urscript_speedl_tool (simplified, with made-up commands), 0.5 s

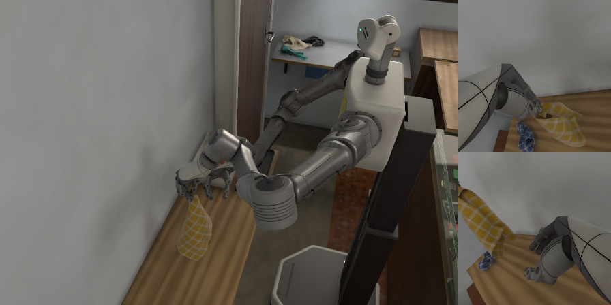R -32 1206 1114, 2 47 -88, -100 0 -2, 36, tips 14 24 134, 25 76 135, 7 77 135, -12 77 132. L -119 998 937, 0 100 0, 98 0 20, 0, tips 17 -44 135, 18 -57 136, 6 -54 135, -11 -51 131. Base. Camera 1371, 1 66 75, 100 -1 0

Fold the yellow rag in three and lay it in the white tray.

right: speedl(in_tool([0.000, 0.000, 0.000, 0.00, 0.00, 0.00]), a=5)
right: rq_move(168)
right: set_thumb([0.000, 0.000, 0.000])
right: set_index([0.000, 0.000, 0.000])
right: set_middle([0.000, 0.000, 0.000])
right: set_ring([0.000, 0.000, 0.000])
left: speedl(in_tool([0.000, 0.000, 0.000, 0.00, 0.00, 0.00]), a=5)
left: rq_move(255)
left: set_thumb([0.000, 0.000, 0.000])
left: set_index([0.000, 0.000, 0.000])
left: set_middle([0.000, 0.000, 0.000])
left: set_ring([0.000, 0.000, 0.000])
set_base([0.000, 0.000, 0.000])
